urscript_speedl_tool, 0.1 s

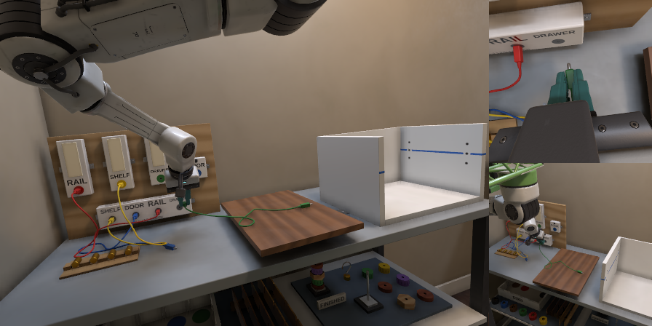R -218 209 740, -19 83 53, 94 -1 35, 11. Base. Camera 305, -1 14 99, 100 10 0

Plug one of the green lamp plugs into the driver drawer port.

speedl(in_tool([0.035, -0.039, 0.079, -0.09, 0.02, 0.11]), a=5)
rq_move(255)
set_base([0.000, 0.000, 0.00])
